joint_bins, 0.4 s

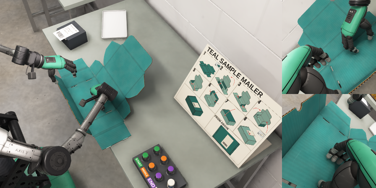R joints 41 25 -46 80 74 -72 -60, 480 -55 837, 1 1 -100, 2 100 1, 53, tips 15 13 124, 21 81 126, 4 80 125, -12 81 122, -27 83 109. L joints 23 42 -50 136 6 -82 54, 389 76 938, 17 -3 -99, -97 17 -17, 67, tips 15 -6 124, 21 -88 126, 4 -88 126, -13 -88 121, -27 -90 109. Torso joints 316. Base. Camera 244 -849 1947, 30 53 -79, 86 -51 -1

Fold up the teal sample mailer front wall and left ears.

128 128 128 128 128 128 128 100 127 129 128 128 128 128 128 128 128 128 128 128 128 128 128 125 142 144 126 150 144 127 148 128 121 128 128 134 128 128 134 128 128 135 128 128 135 128 128 128 128 128
